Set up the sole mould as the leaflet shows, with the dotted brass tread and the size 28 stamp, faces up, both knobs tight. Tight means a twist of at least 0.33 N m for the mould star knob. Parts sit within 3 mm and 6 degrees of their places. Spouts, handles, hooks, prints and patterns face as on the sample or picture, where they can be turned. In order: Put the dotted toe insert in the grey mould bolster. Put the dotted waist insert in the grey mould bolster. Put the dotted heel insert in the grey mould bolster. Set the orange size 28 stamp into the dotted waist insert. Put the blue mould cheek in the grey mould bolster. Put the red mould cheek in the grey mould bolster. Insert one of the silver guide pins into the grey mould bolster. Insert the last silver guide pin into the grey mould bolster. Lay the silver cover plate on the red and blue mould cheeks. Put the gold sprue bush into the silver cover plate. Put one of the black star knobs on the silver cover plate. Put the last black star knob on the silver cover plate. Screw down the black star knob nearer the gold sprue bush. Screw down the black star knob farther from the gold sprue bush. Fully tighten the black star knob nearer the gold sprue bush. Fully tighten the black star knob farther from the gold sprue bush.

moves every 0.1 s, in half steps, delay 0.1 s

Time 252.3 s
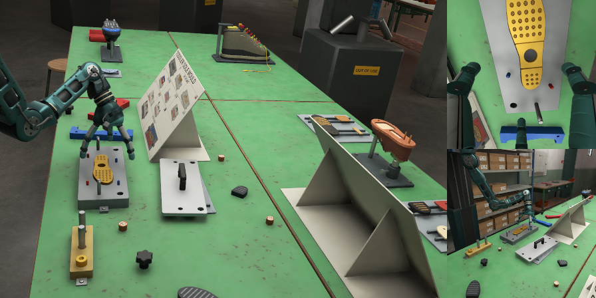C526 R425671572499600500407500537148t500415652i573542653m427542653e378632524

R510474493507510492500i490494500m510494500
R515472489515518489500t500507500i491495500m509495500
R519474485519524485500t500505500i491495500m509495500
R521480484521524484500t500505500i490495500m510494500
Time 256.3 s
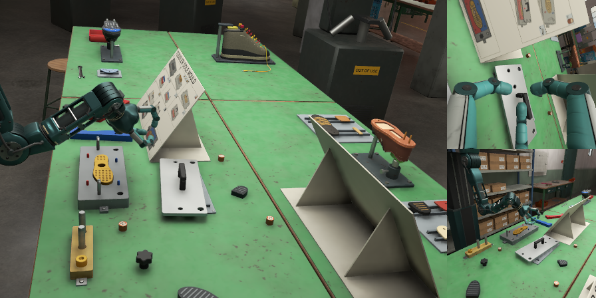C526 R461650564567557548573460445034t500474637i522513636m478512636e380638502

B542499476
R512506503 B552498470
R512506501 B559498468
B561498468
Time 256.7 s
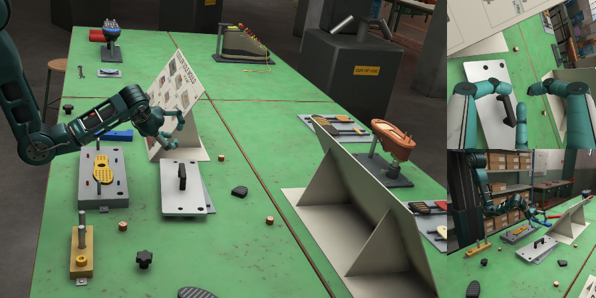C526 R484650562570557543569460440034t500474637i522513636m478512636e396638505

B559498469
B553498472
B543499478
B530499484
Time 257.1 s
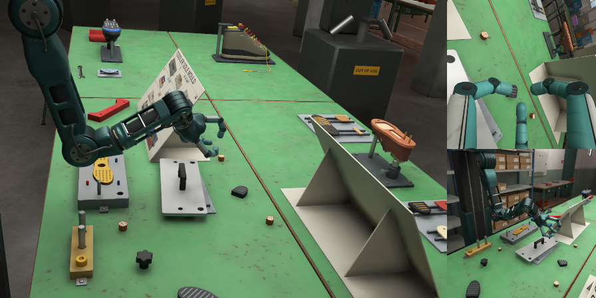C526 R514650557574557537564460434034t500474637i522513636m478512636e422638508

R494496501 B516500492
hold
hold
hold
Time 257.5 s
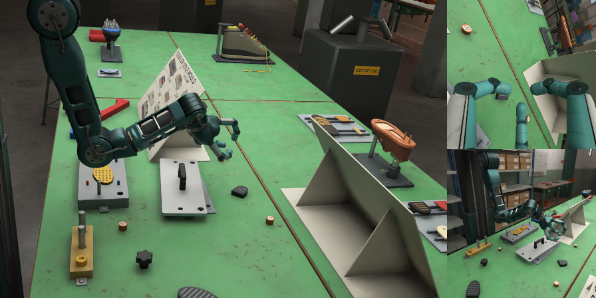C526 R521650556574557535562460433034t500474637i522513636m478512636e430638509

hold
hold
hold
hold
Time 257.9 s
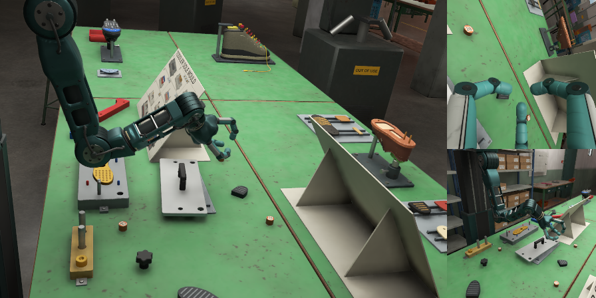C526 R521650556574557535562460433034t500474637i522513636m478512636e430638509

hold
hold
hold
hold
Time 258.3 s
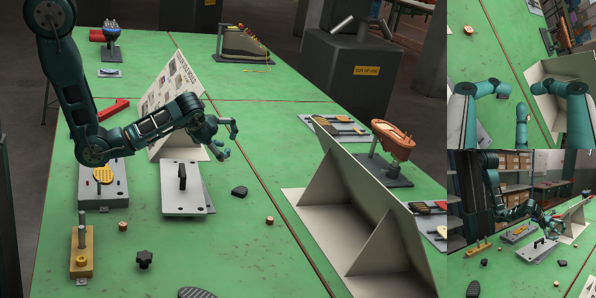C526 R520650556575557535562460433034t500474637i522513636m478512636e430638509

Re504508500
R500498500e510516502
Re512524503
Re515528504
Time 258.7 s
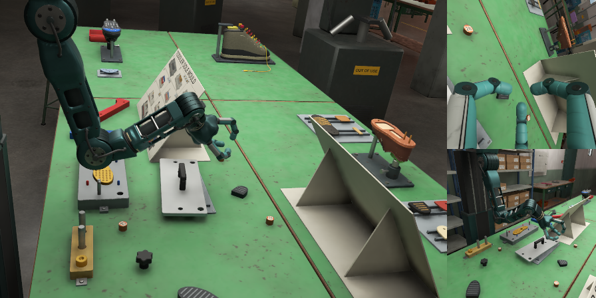C526 R520650556574557535562460433034t500474637i522513636m478512636e431639509

Re518532505
Re520532506
Re520532506
Re520528504
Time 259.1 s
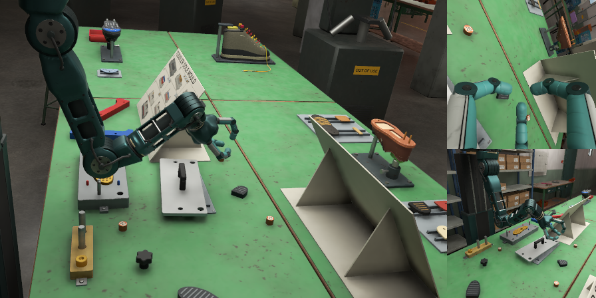C526 R520650556574557535562460433034t500474637i522513636m478512636e434646510

R500500500e517524503
Re512518503
hold
hold
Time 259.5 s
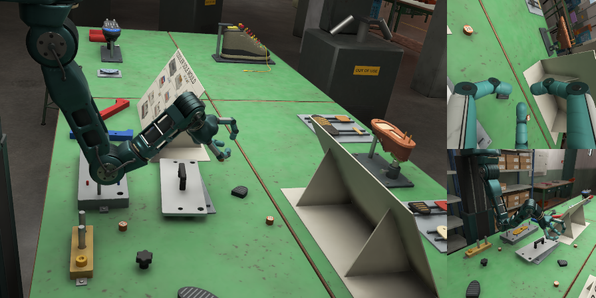C526 R520650556575557535562460433034t500474637i522513636m478512636e438651511

hold
hold
hold
R512510508503502503500
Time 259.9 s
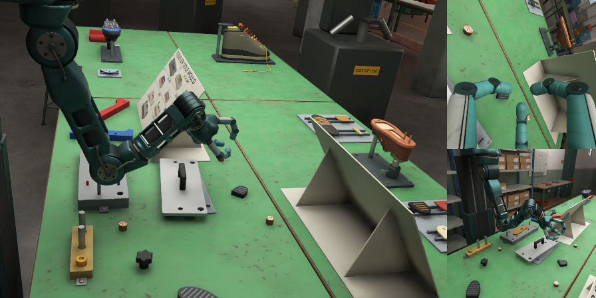C526 R520650556575557535562460433034t500474637i522513636m478512636e438651511

R523518518506506508500
R526532534506506519500
R524542548504506529500
R515540553505510535500
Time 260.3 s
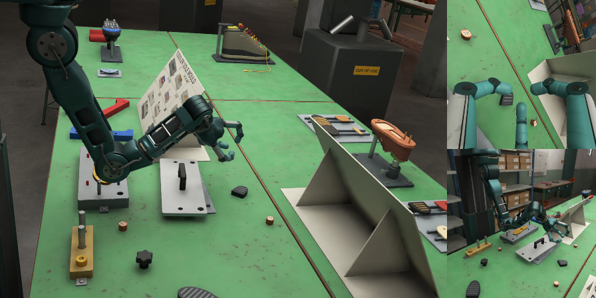C526 R525657562568565534564471429034t500474637i522513636m478512636e443649514

R505530550506512537500
R499522547505514535500
R497518547504516533500
R494516546504518533500
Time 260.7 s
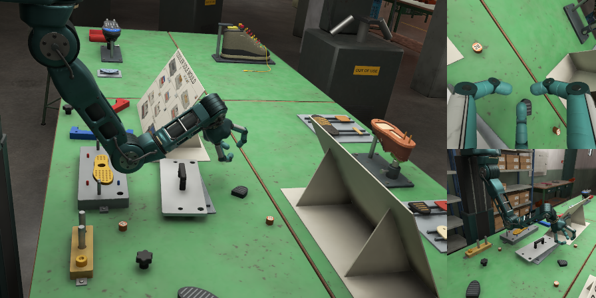C526 R525662571554578531562488422034t500474637i522513636m478512636e449645518

R494514546504518533500
R494514546501520532500
R494512546499522531500
R493512547496522530500
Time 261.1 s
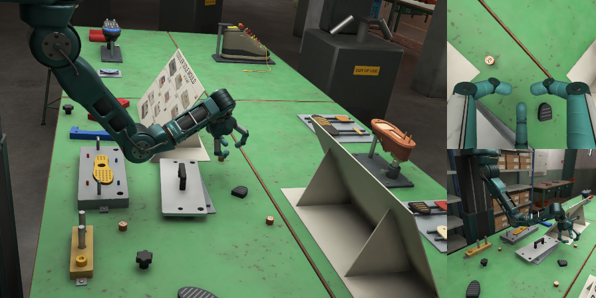C526 R523666581537589525551503414034t500474637i522513636m478512636e455640525

R490512546495522528500
R492514545495524528500
R492516545493526527500
R493518547490526526500
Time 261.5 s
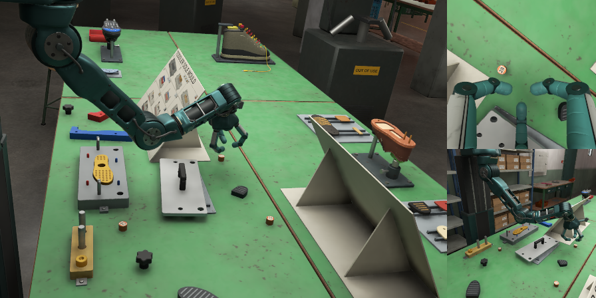C526 R521669591520597516534508406034t500474637i522513636m478512636e460634532

R493522547488526523500
R493530547487526521500
R493538543487524521500
R493540529490516513500
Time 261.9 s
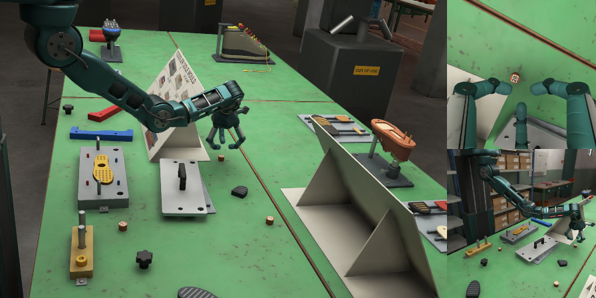C526 R519675601505600504514503401034t500474637i522513636m478512636e464624542

R495538513494508507500
R497524503
R500508500
hold
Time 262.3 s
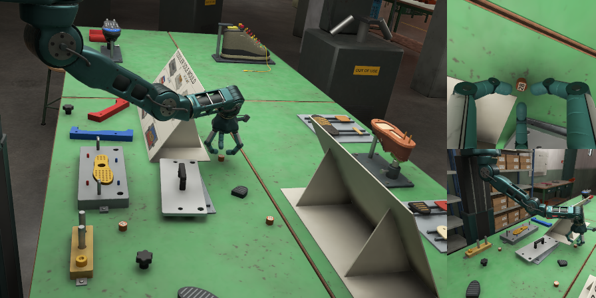C526 R518681604499600500508500400034t500474637i522513636m478512636e467617547

hold
R503508501501500497500
R503518503
R501522502
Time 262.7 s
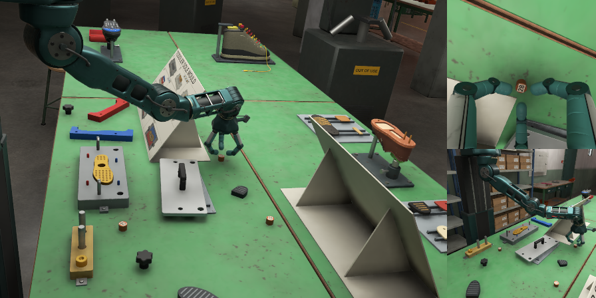C526 R518682604501600500508500400034t500474637i522513636m478512636e467618547

R500520500
R500514500
hold
hold
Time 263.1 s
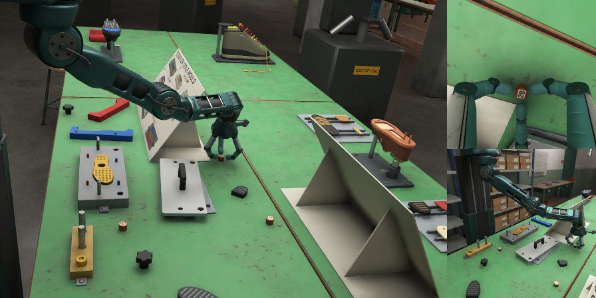C526 R518686604501600500508500400034t500474637i522513636m478512636e467617547

Rt500502500i498499500m502499500
Rt500505500i496498500m504498500
hold
Rt500504500i496498500m504498500
Rt500504500i496498500m504498500
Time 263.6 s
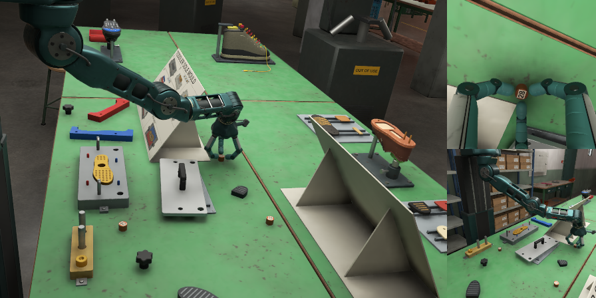C526 R518686604501600500508500400027t500478637i519511636m481511636e467617547

Ri496498500m504498500
Rt500504500i496498500m504497500
Rt500504500i496497500m504497500
Rt500504500i496497500m504497500
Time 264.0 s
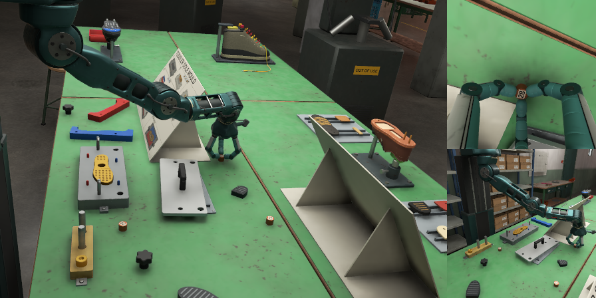C526 R518686604501600500508500400018t500482637i515509636m485509637e468617547

Rt500500499i498499498m502499498
Rt500502497i495497496m504497496
hold
Ri495497496m505497496
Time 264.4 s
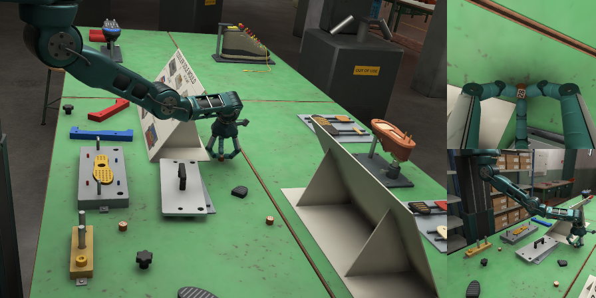C526 R518686604501600500508500400016t500483636i514508637m486508637e468616547

hold
hold
R500492500m505497497
R504480498
R514462496503498497500
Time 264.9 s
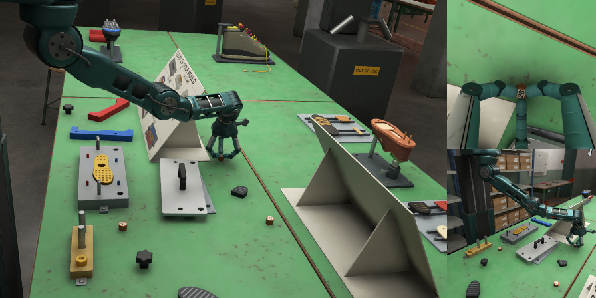C526 R519684604501600500508500400016t500483636i514508636m486508636e467617547

R526450490507494492500
R545440482511486486500
R562434477513482481500
R570434471514480476500
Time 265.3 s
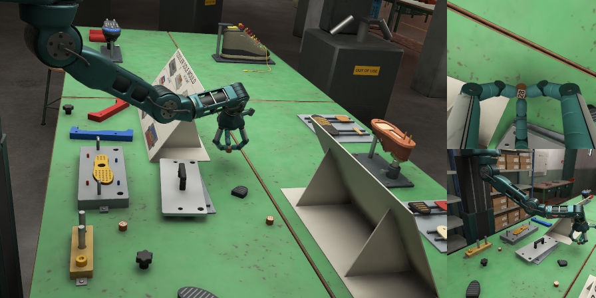C526 R526674602508599507515505401016t500483636i514508636m486508636e468618544

R570440466512480473500
R562450461513484470500
R549460458513488470500
R530472460510490474500
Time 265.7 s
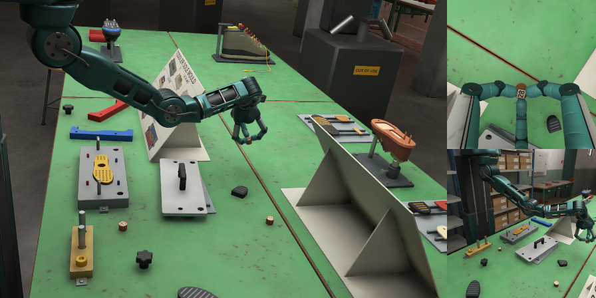C526 R540662595526595519529511405016t500483636i514508636m486508636e473618538

R514480463505492478500
R501488473502494486500
R496494482496488491500
R498498490481458487500
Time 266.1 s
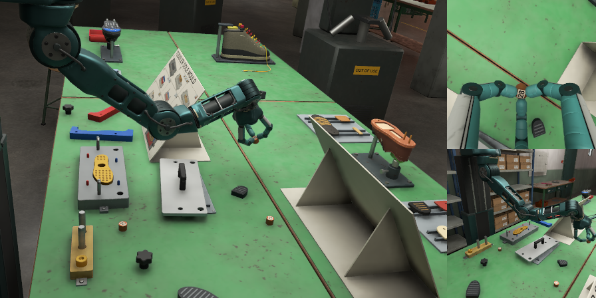C526 R543657588538589524537510408016t500483636i514508636m486508636e470625531

R498500496467426480500
R500498500461410476500
R501500502459406477500
R499498503459406477500
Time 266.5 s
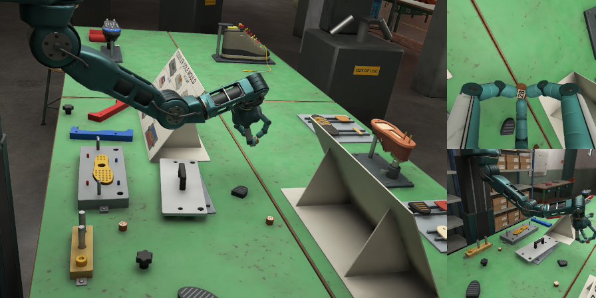C526 R543658587539589524578482441016t500483636i514508636m486508636e475617534

R498498501458406475500
R498498501458406475500
R498498501458406475500
R499498503458406475500
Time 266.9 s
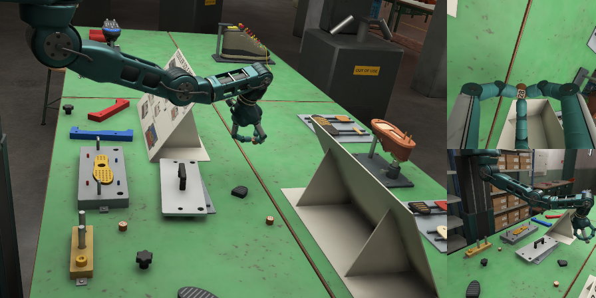C526 R543657587539589524590458512016t500483636i514508636m486508636e479603542

R499500503458406475500
R501498502458406475500
R499500498458406475500
R500500500458406475500
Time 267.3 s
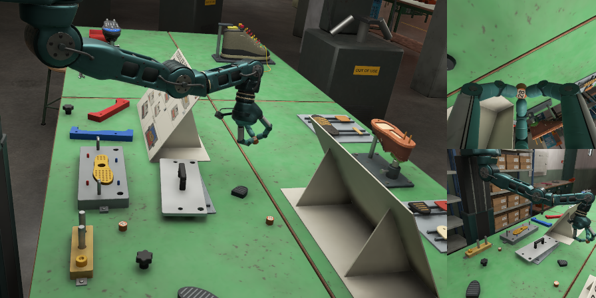C526 R543657587538589524549458577016t500483636i514508636m486508636e476600549

R500500500460406474500
R500500500460408474500
R497500499457408473500
R497500499457406473500
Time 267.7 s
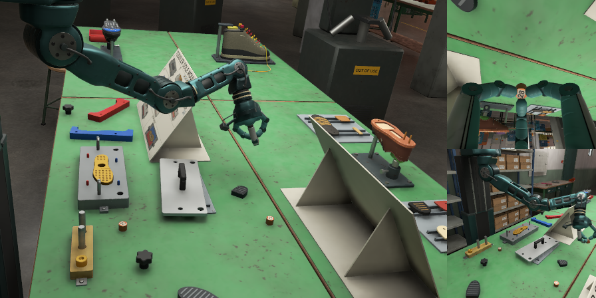C526 R543657587538589524480482596016t500483636i514508636m486508636e468613550

R499500498461412476500
R499500498476446485500
R499500498
R500502500499498498500
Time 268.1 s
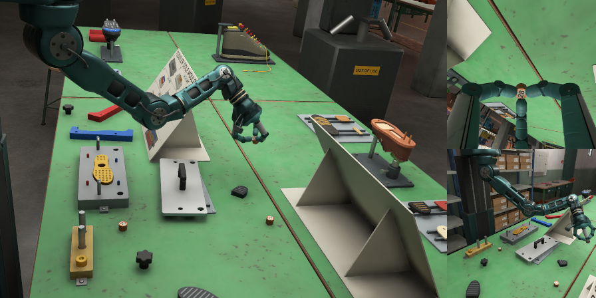C526 R543657587539589524435508575016t500483636i514508636m486508636e461625546

hold
hold
B499500500
R499498498t500502499m505497496 B492500500
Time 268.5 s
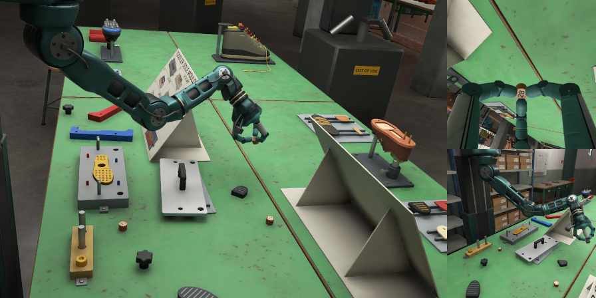C526 R543658587539589524435509575016t500483636i514508636m486508636e460625546

B478500500
B463500501
B451500502
B444500502
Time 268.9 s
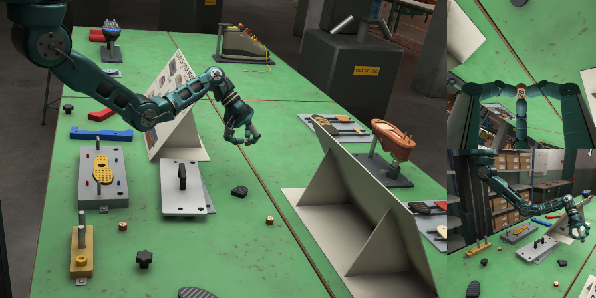C526 R534658584539589523435508575016t500483636i514508636m486508636e452625544

B442500502
B447500502
B456500501
B469500500
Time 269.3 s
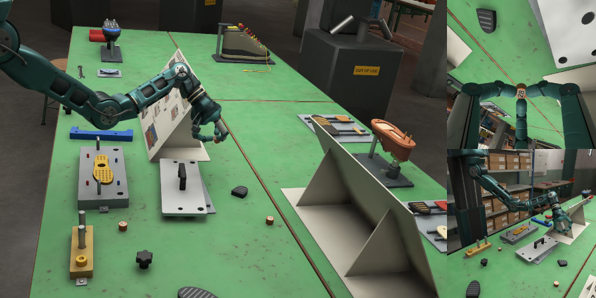C526 R509657580539589524435509575016t500483636i514508636m486508636e429625539

B484500500
hold
hold
hold
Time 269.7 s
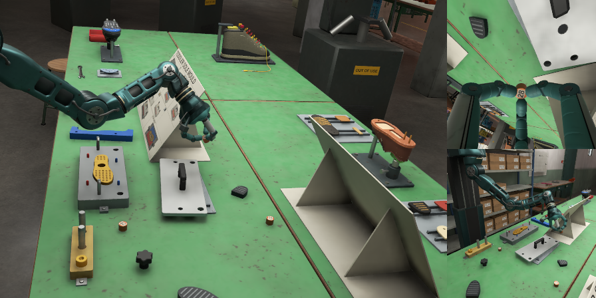C526 R502657579539589524435509575016t500483636i514508636m486508636e420625538

hold
hold
hold
hold
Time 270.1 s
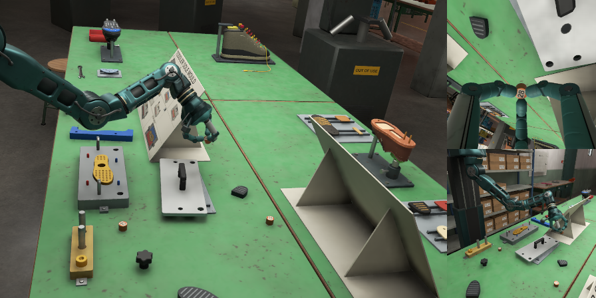C526 R503657579539589524435509575016t500483636i514508636m486508636e421625538

hold
hold
R493498494499498498500
R483494486497494497500
